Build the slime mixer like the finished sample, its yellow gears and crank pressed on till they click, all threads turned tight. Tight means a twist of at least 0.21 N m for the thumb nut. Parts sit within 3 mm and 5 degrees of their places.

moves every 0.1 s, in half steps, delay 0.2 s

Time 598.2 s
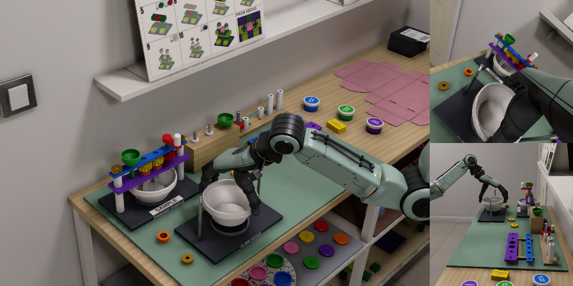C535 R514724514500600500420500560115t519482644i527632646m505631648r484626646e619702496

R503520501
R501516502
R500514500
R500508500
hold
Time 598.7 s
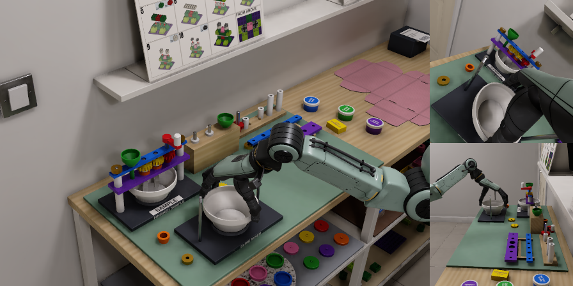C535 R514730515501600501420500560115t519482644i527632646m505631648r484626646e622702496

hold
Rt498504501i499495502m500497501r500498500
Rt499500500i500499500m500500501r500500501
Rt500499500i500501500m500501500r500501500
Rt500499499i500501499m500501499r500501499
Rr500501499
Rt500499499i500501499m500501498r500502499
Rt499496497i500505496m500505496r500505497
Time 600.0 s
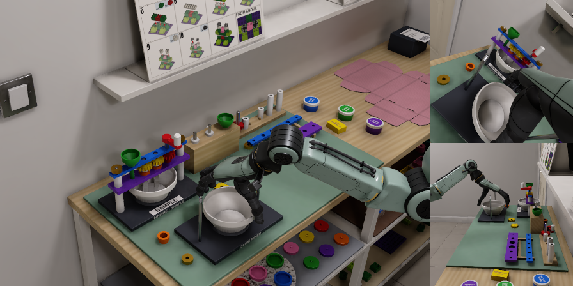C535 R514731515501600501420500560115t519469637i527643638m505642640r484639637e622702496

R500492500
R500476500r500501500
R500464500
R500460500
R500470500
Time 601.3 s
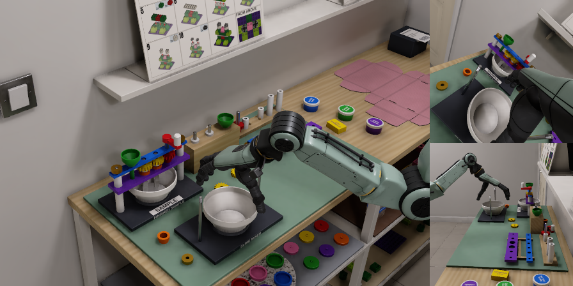C535 R514722515501600501420500560115t519470637i528642638m505643639r484643635e619702496

Rt502514507i502484508m502486508r502422448
Rt501509505i501492504m501490506r501458444
Rr501490469
Rt498502501r502499490
Rr501500497
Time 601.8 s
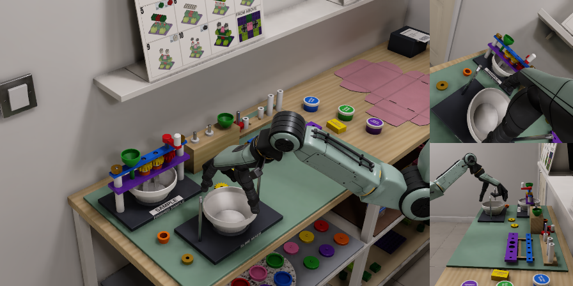C535 R514722515501600501420500560115t521486647i530625649m508627649r485548585e619702496

hold
R500498512t499507501i500494501m500497500r500500499
R502492537500498500500t500511501i500490501m500493500
R501486561501498502500t500511501i500488501m500490500
R503484579501498502500t500509500i500489500m500489500
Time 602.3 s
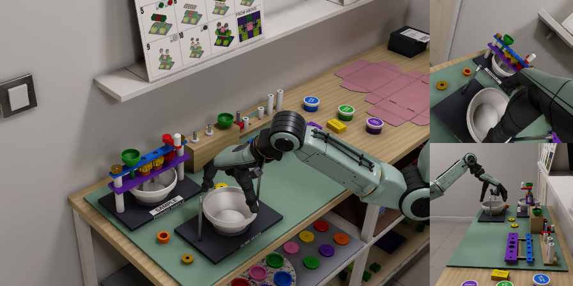C535 R514722517501600501419500559112t519491648i530621650m508624650r487548580e618702497

R504482588t500509500i500490500m500489500
R505480589501498502500t500510500i500490500m500489500
R507482588501498502500t500511500i500490500m500489500
R510484586501498502500t500511500i500489500m500489500
R513486587501498502500t500510500i500489500m500489500
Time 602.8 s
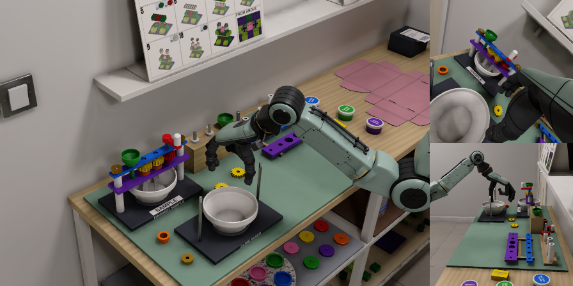C535 R515717539500600502418499557079t520507649i530604650m508607650r487548580e616700504

R517488589502496503500t500509500i500489500m500489500
R523490588t500509500i500495500m500489500
R526492585501498502500t500507500i500495500m500494500
R528494584501498502500t500502500m500496500
R532496584503496501500
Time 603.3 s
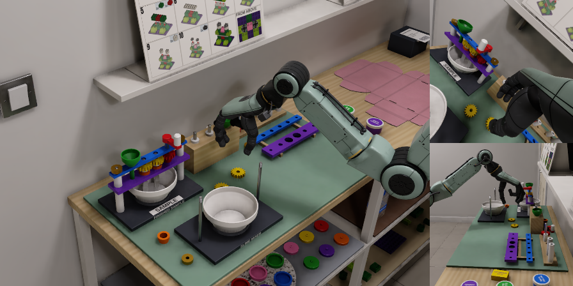C535 R520714563498600502417497555048t520522649i530589650m508589650r487548580e615699514

R538500582503496501500t500504499i500497499m500496499r500500499
R540500581502498503500t500502500i500500499m501500500r500500501
R541500578502498503500i500501500r500500501
R541500578501498502500m500501500r500500501
R542502580501496502500
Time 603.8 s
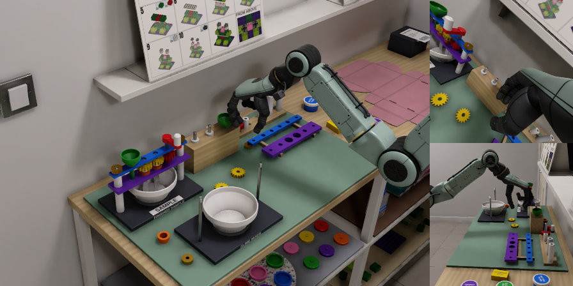C535 R530713586496600503415495552041t520526649i530586649m508586650r487548580e617697522

R542502580
R542502580501498502500
R541502578501498502500
R541500578501496502500
R542500580501496502500
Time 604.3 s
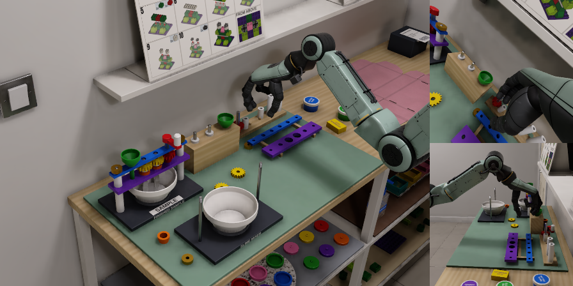C535 R541714608494600503413493550042t520525649i530587650m508586650r487548580e619694534

R542500580502498503500
R542502580504498502500
R541502578503496501500
R541500578501496502500
R541502578
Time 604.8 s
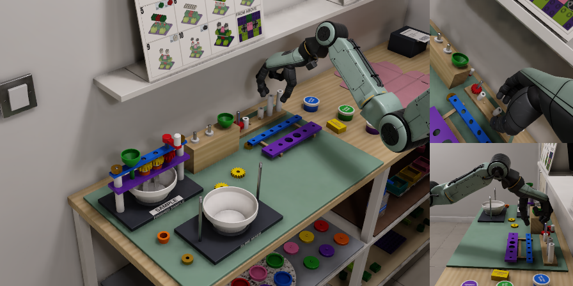C535 R552714630492600504412491546042t520526649i530587650m508586650r487548580e622688547

R539504580501498502500
R524510568
R503520546503500501500
R492522524503500501500
R491510508
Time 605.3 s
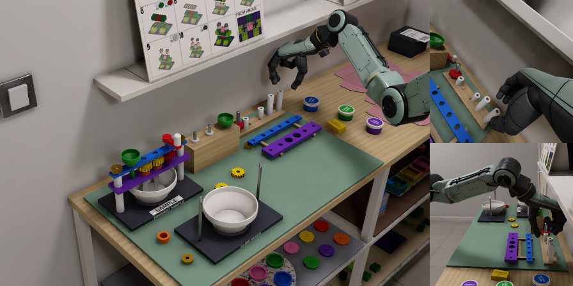C535 R561716650491599504411490544042t520526649i530587650m508586650r487548580e624678560

R497502499
hold
hold
R498520501t500505500i500496500m500497500
R496542500t500506500i500495500m500495500
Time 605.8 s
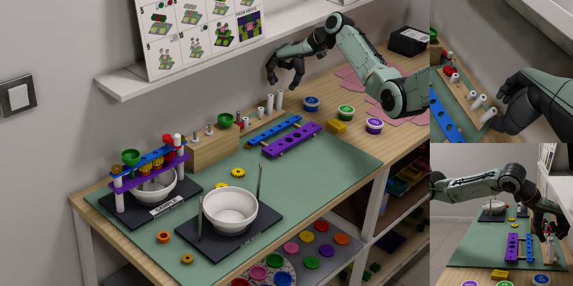C535 R560718652490599505411489544042t520526649i530587650m508586650r487548580e623678561

R494548499t500506500i500495500m500495500
R497540499t500505500i500494500m500495500
R498522501t500505500i500495500m500495500
R500506500t500505500i500494500m500495500
Rt500505500i500494500m500495500
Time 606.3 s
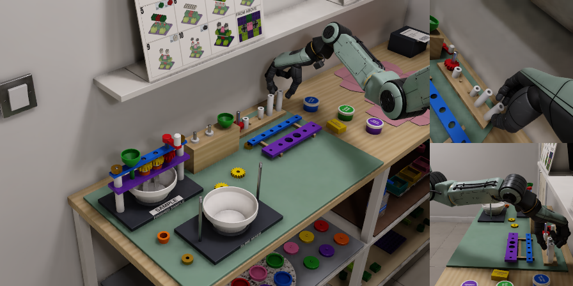C535 R559728652491599504411490544028t520533649i530580650m508580650r487548580e623678560

Rt500505500i500494500m500495500
Rt500505500i500494500m500495500
Rt499505500i500494500m500495500
Rt499503500i500494500m500495500
Rt500503499i500498499m500499499r500500499
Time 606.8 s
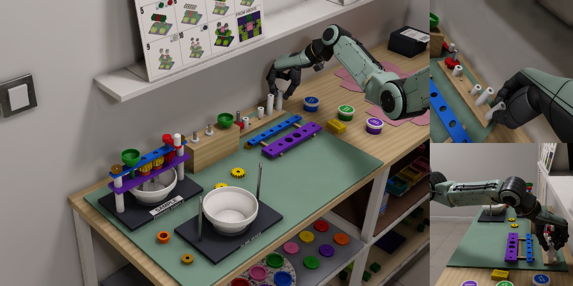C535 R559728652490599505411489544013t520540649i531571650m508572650r487548580e623678560

Rt501509497i499497498m500498498r500500498
Rt502514495i499496497m500496497r500500496
Rt502514496i499494498m500494498
Rt501512496i499493498m500494498r500500496
R500498500r500500497
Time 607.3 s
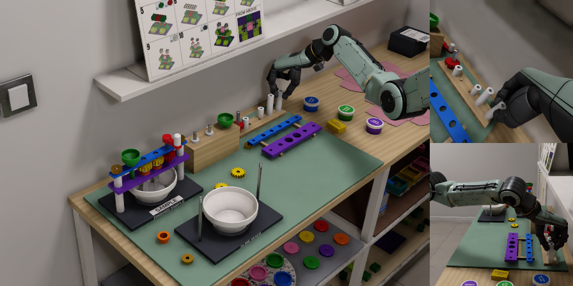C535 R559728653490599505411489544009t520542648i531570650m508571650r487548577e623678560

R500486500r500500497
R501472497r500500497
R511466484501504497500
R519466467500506493500r500501497
R513468446500510493500
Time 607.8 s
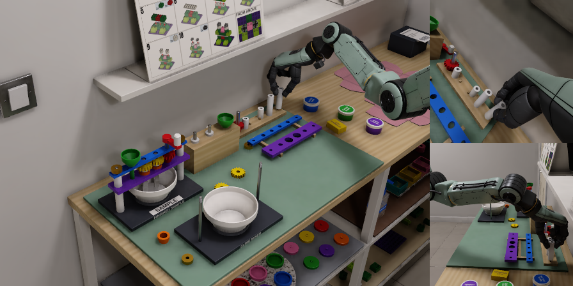C535 R559724652491599505411489544009t520542648i531570650m508571650r487548572e623680559

R502472432498516494500r500501497
R489476419497520495500
R476474411499520498500r500501498
R469476406498518501500
R466476403498514501500t502512497r500502499
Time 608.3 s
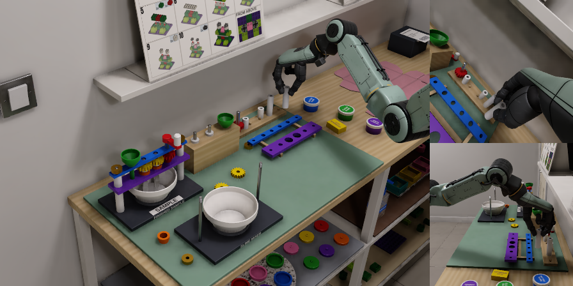C535 R561716635496600506418494556009t520542648i531570650m508571650r487550569e624691543

R469474403501508502500
R474474403503500505500
R475474402504492507500
R477472401506486506500
R478472402506482506500
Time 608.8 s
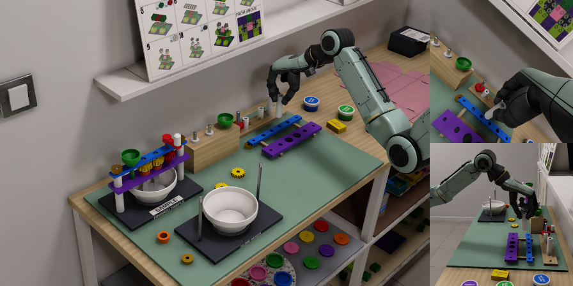C535 R553709609493599508423489562009t520542649i531570650m508571650r487552567e625698525

R478472402507482507500
R479472400507482507500
R480472401507482507500
R478472402506482506500
R478474402502486503500
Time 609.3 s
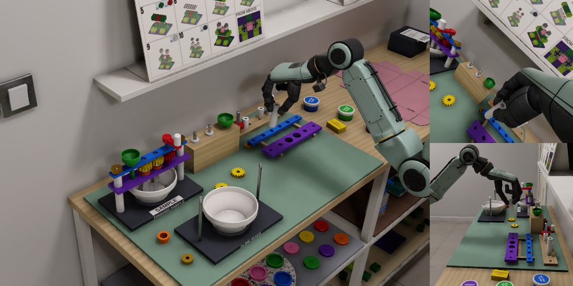C535 R547701582485598515415480549009t520542649i531570650m508571650r487552567e631703512

R476474404497490499500
R475472405495494496500
R473470406492498495500
R471470407488500493500
R472470408487502491500
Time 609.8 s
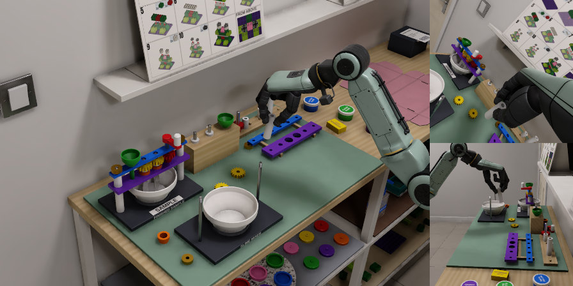C535 R540694556483598514411479541009t520542649i531570650m508571650r487552567e629703506

R473472410489504490500
R479486430491502494500
R489510460493500497500
R495520484496500498500
R500512496
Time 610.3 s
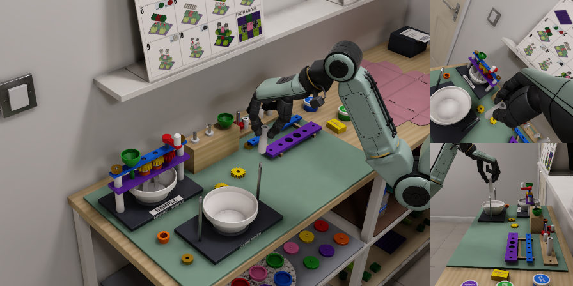C535 R534688533490599506411488544009t520542649i531570650m508571650r487552567e620702503

hold
hold
hold
R498506504501500497500
R496514505501500494500
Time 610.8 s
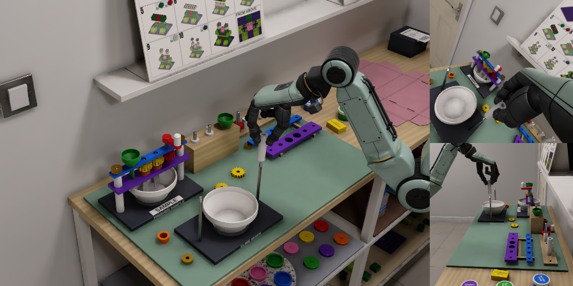C535 R534691532491599505411490544009t520542649i531570650m508571650r487552567e621702503

R497516502
R498514501
R500512500
R500512500
R500512500
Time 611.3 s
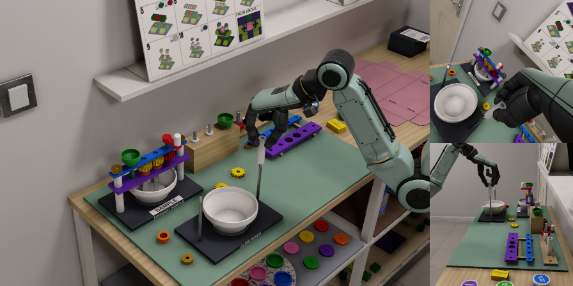C535 R533694533493600505411491544009t520542649i531570650m508571650r487552567e622702503

hold
hold
R502500499
R502490499
R500484500
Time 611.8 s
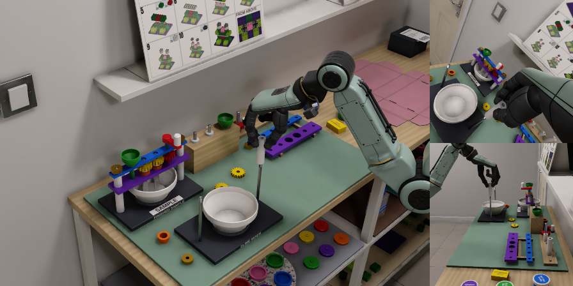C535 R533694533493600506411491544009t520543649i531570650m508571650r487552567e622702503

R500480500
hold
R500496500
hold
hold
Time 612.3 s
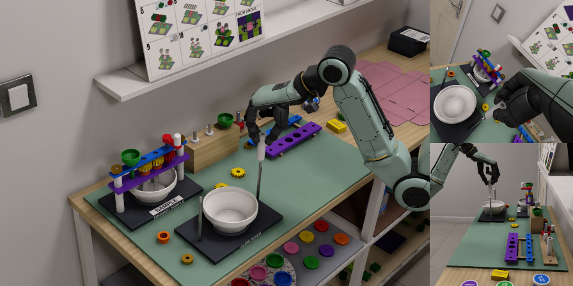C535 R534691533493600505411491544009t520542649i531570650m508571650r487552567e619701503

R500508500
R502516499499500498500
R502518499
R500514500
R500512500
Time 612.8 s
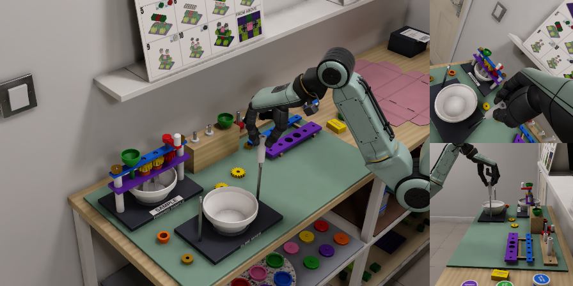C535 R534693532494600505411492544009t520542649i531570650m508571650r487552567e621702503

R500512500
hold
hold
hold
R500524500
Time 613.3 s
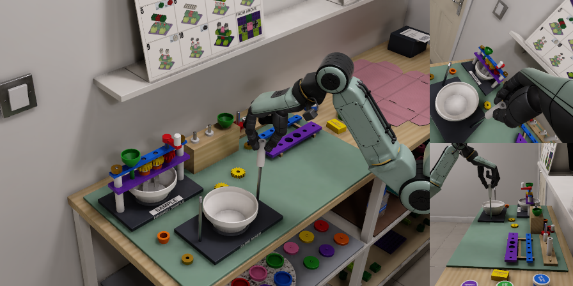C535 R534695532494600505411492544009t520542649i531570650m508571650r487552567e623702502

R500550500
R500570500
R502582499
R502586499
R500584500
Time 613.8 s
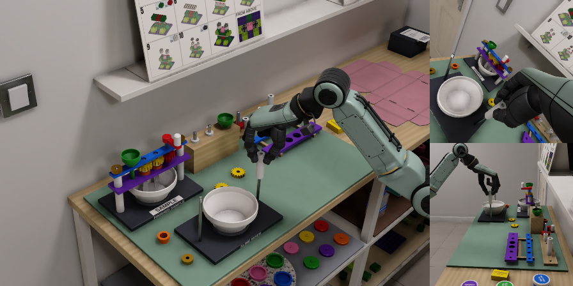C535 R534710532494600505411493544009t520542649i531570650m508571650r487552567e633704499

R500572500
R501558502
R500538500
R500522500
hold
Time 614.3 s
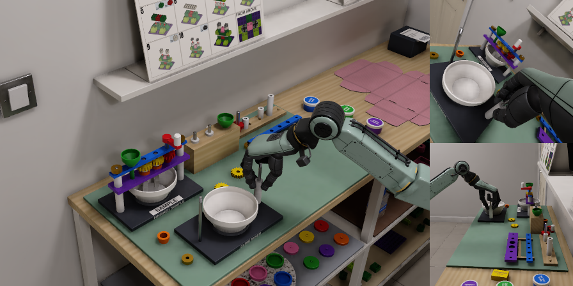C535 R534727532494600505411493544009t521542649i531570650m508571650r487552567e642705496

R500502500
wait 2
Rt500506498i499497499m500497499
Rt500501500i500499500m500499500
Rt500499500i500501500m500501500
hold
Rt500499500i500501500m500501500
Ri500501500m500502500
Rt500495500i500506500m500506500r500500501
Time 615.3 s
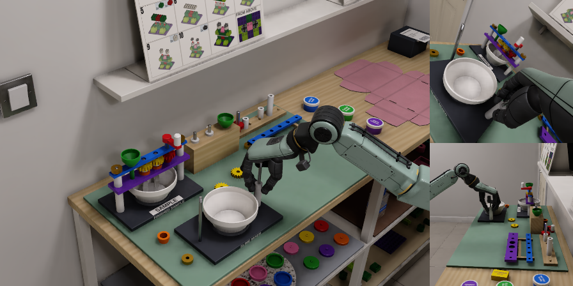C535 R534728532494600505411492544013t520540649i531571650m508572650r487552567e642705496

Rt500491499i500510499m500510499r500498505
Rt500490500i499512500m500511500r500497508
R500498500t499489500i499511500m500510500r500497508
R500488500t499493500i500506500m500505500r500499506
R500476500m500502500r500500504
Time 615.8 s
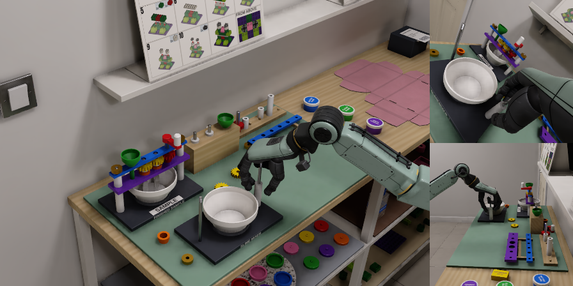C535 R534729532494600505411492544036t520529649i531584650m508585650r487549575e642705496

R500466500r500500503
R500462504
R504466521500502500500
R506472543499506498500
R513482572499510498500
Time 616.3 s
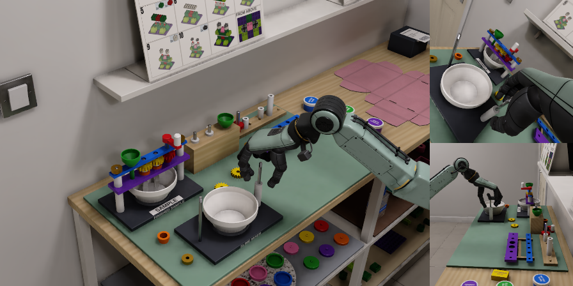C535 R534720534494600505411492545042t519526649i531586650m508587649r487548579e639705497

R518492595499514498500
R517496605500514500500
R518496607500514500500
R518496607499516498500
R518496607499516498500
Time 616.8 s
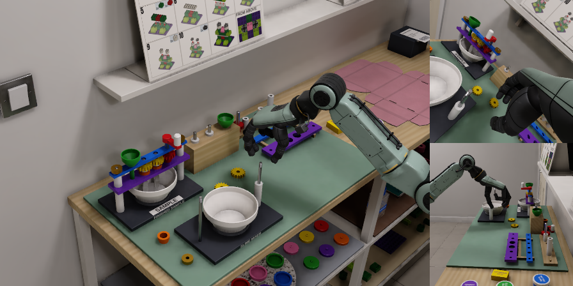C535 R538717559495600504417493555042t519526649i531586650m508587649r487548579e632704504

R517496605500514500500
R519496604502514499500
R519496604502516499500
R517496605500516500500
R517496605500514500500
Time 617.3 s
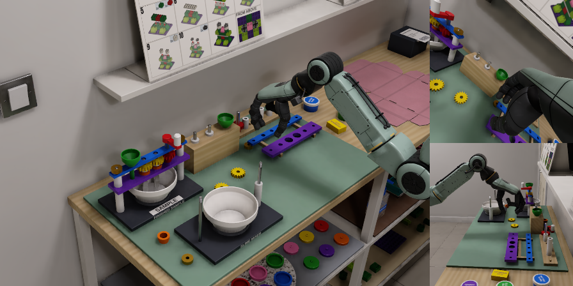C535 R544716588496600503425495566042t519526649i531586650m508587649r487548579e625701516

R518496607502514499500
R520496606502516499500
R519496604502516499500
R516496604502514499500
R516496604499514498500
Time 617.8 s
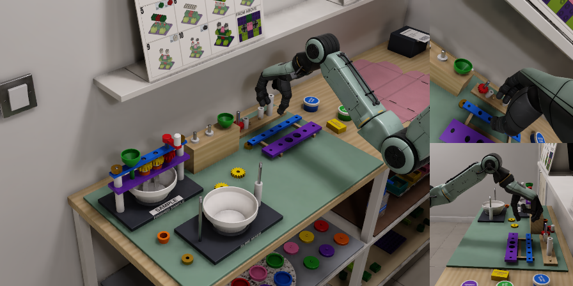C535 R549715618498600503435496576042t519526649i531586650m508587649r487548579e620694532

R515498602500514500500
R510504593502514499500
R498514568
R486520537503504501500
R487516513
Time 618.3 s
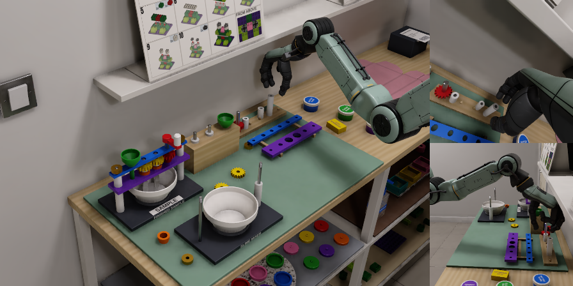C535 R552716643499600501444498583042t519526649i531587650m508587649r487548579e615684549

hold
R499500498
hold
R500502500t500502500i500499500m500499500
R497514499t500505500i500496500m500496500
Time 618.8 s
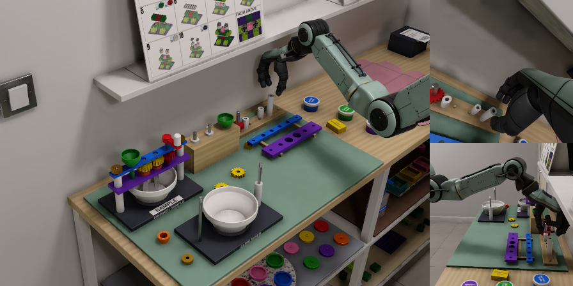C535 R551718645499600502445497583042t519526649i531587650m508587649r487548579e615683549

R497526499m500496500
R498532501t500504500i500496500m500496500
R500534500t500504500i500496500m500496500
R500532500t500504500i500496500m500496500
R500526500t500504500i500496500m500496500
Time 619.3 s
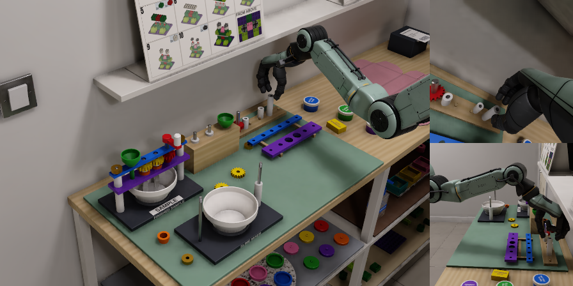C535 R550725645499600502445497583031t520531649i531581650m508582650r487548579e615684548

R500514500t500504500i500496500m500496500
Rt500504500i500496500m500496500
Rt500504500i500496500m500496500
Rt500504500i500496500m500496500
Rt500504500i500495500m500496500
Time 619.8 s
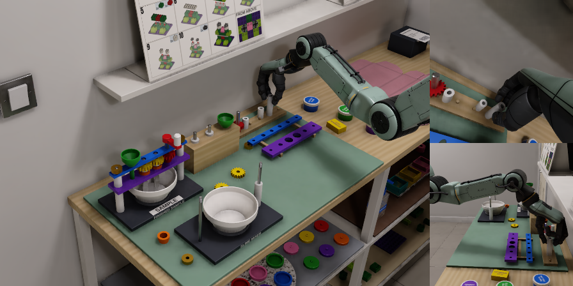C535 R550729645499600502445497583019t520537649i531575650m508575650r487548579e615685548

Rt500504500i500495500m500496500
Rt500499500i500495500m500495500
Rt500501500i499499500m500500501
Rt500506498i499498499m500499499r500500499
Rt501513496i499497498m500498498r500500497
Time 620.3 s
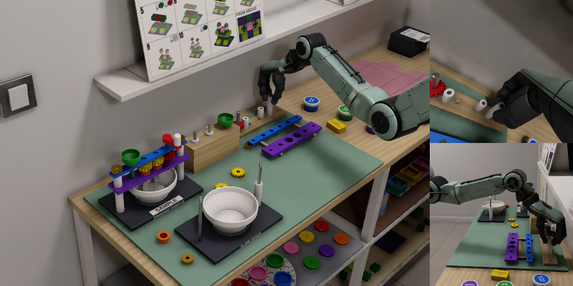C535 R550728645498600503445497583013t519538649i531570650m508570650r487548579e615685548

Rt502515496i499494498m500495497r500500496
Rt502512497
R500496500r500500497
R500486500r500500497
R502472496r500500497
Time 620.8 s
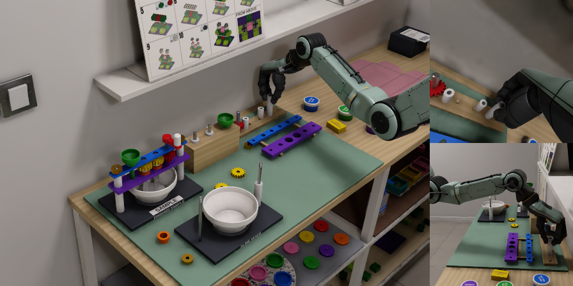C535 R550728645499600502445497583010t519542648i531571650m508571649r487548575e615685548

R512462485r500501497
R519458467500498500500m499495498r500501497
R510458441500496500500
R494460421497494499500r500501497
R478468410497492499500
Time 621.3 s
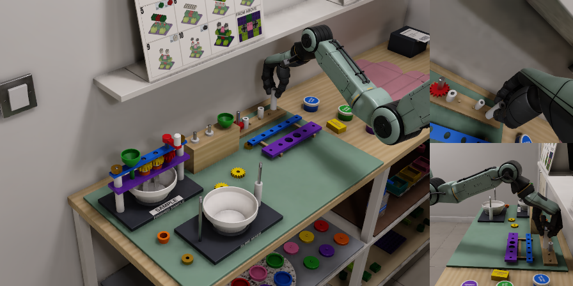C535 R553719638498600503444496583009t519542648i531571650m508571649r487549570e617688544

R464476407499490498500
R459480405499488498500i498493498r499502499
R460480404497488499500
R460480404498490501500
R460478404498490501500
